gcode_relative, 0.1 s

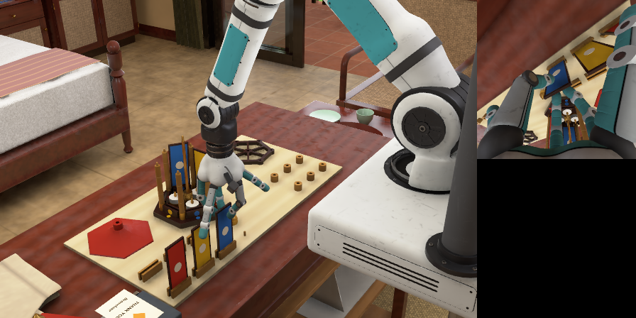R 492 17 132, 0 0 -100, 100 1 0, 22, tips 0 -19 147, 112 -37 129, 11 15 147, -11 15 147, -113 -37 129. Base. Camera -240 844 875, 56 -68 -49, -78 -62 -4

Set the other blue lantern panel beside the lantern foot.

G91 G1 X0.0 Y0.0 Z0.0 A0.0 B0.0 C0.0 S21.0
M100 (thumb) 0.0 1.6 0.0
M100 (middle) -1.1 -1.0 0.0
M100 (ring) 0.2 -1.1 -0.1
